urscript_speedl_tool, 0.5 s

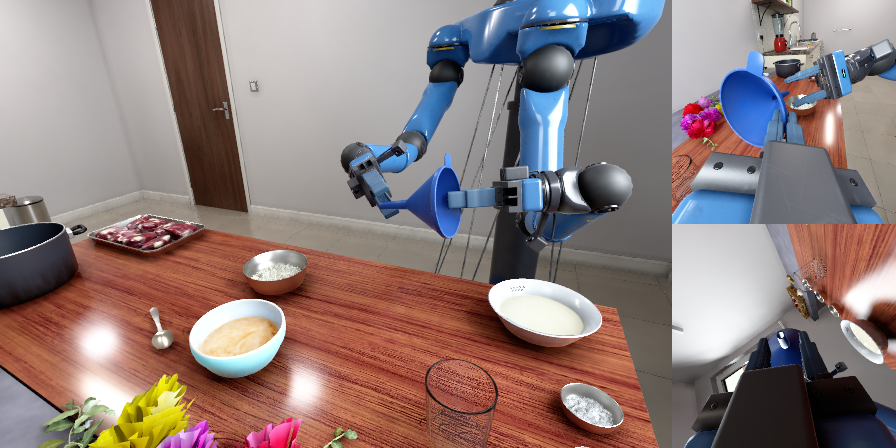R 78 203 611, 18 16 -97, 38 90 22, 42. L 190 195 569, -98 8 16, 18 26 95, 8. Camera 422, -2 37 93, 100 6 0

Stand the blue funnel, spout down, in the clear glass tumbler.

speedl(in_tool([0.045, 0.092, -0.158, 0.07, -0.05, -0.03]), a=5) # right
rq_move(132) # right
speedl(in_tool([-0.020, -0.053, -0.005, 0.04, -0.18, 0.00]), a=5) # left
rq_move(254) # left
